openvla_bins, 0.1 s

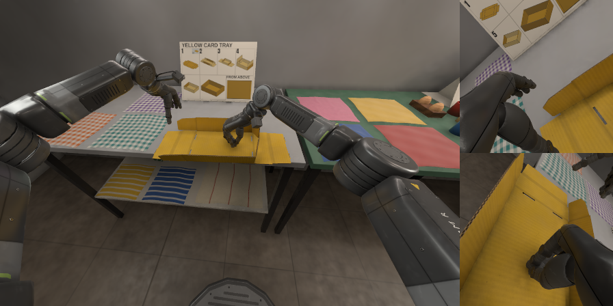R 13 -36 613, 2 70 71, -97 -15 18, 0, tips 13 41 124, 21 47 124, 4 49 125, -12 51 122, -28 90 109. L -226 -162 621, 1 71 70, -7 70 -71, 96, tips 16 13 123, 21 -106 124, 4 -106 125, -13 -106 122, -28 -104 102. Base. Head 6 36. Camera 1267, -2 -70 -71

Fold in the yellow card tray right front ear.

128 128 128 128 128 128 0 128 128 128 128 128 128 128 128 128 128 128 128 128 128 128 128 134 134 128 128 128 255 128 128 128 128 128 128 128 128 128 128 128 128 128 128 128 128 128 128 128 128
